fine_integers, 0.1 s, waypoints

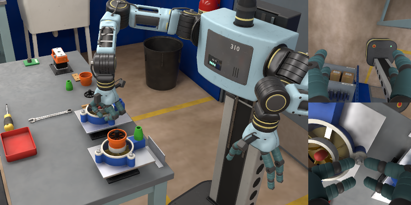R 477 -204 939, 0 0 -100, -22 97 0, 12, tips 19 -14 109, 19 14 109, -19 14 108, -19 -14 109. L 372 333 1046, 0 0 -100, 0 -100 0, 112, tips 19 66 131, 19 -66 131, -19 -66 131, -19 66 131. Base. Camera 1029 686 1682, -55 -64 -54, -77 64 3
47742,-20393,93933,3532,-31208,65,1235,1859,-1435,10899,1857,1420,10903,-1857,1425,10850,-1857,-1421,10851,37201,33347,104554,31401,19,-39,11170,1857,6611,13104,1857,-6611,13103,-1857,-6610,13103,-1857,6615,13101,0,0,0

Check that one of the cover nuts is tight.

47665,-20650,94685,3690,-31235,-88,1204,1859,-1429,10904,1857,1444,10814,-1857,1455,10862,-1857,-1464,10863,37190,33290,104568,31406,18,-24,11170,1857,6611,13104,1857,-6611,13103,-1857,-6610,13103,-1857,6614,13101,55,-25,-2
